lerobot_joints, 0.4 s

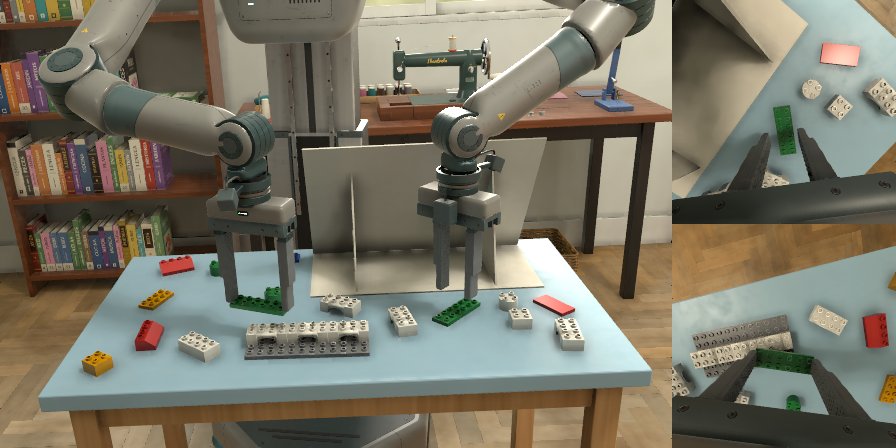R joints 59 10 -90 83 -120 82 87, 549 31 70, -1 0 -100, -21 -98 1, 89. L joints 62 57 -106 111 58 -60 30, 446 340 51, 0 0 -100, 57 82 0, 45. Torso joints 845. Base. Camera 1476 335 557, -92 -17 -36, -17 98 -5
{"right_j1.pos": 58.6, "right_j2.pos": 9.9, "right_j3.pos": -89.6, "right_j4.pos": 82.7, "right_j5.pos": -120.0, "right_j6.pos": 81.7, "right_j7.pos": 87.0, "right_grip.pos": 69, "left_j1.pos": 62.4, "left_j2.pos": 57.4, "left_j3.pos": -106.4, "left_j4.pos": 111.1, "left_j5.pos": 57.8, "left_j6.pos": -60.4, "left_j7.pos": 30.0, "left_grip.pos": 35, "t1.pos": 844.6, "forward.pos": 0.0, "left.pos": 0.0, "turn_left.pos": 0.0}

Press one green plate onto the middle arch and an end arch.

{"right_j1.pos": 60.2, "right_j2.pos": 4.7, "right_j3.pos": -92.7, "right_j4.pos": 74.0, "right_j5.pos": -117.9, "right_j6.pos": 77.5, "right_j7.pos": 64.4, "right_grip.pos": 61, "left_j1.pos": 62.4, "left_j2.pos": 57.4, "left_j3.pos": -106.4, "left_j4.pos": 111.2, "left_j5.pos": 57.8, "left_j6.pos": -60.5, "left_j7.pos": 30.1, "left_grip.pos": 35, "t1.pos": 844.6, "forward.pos": 0.0, "left.pos": 0.0, "turn_left.pos": 0.0}
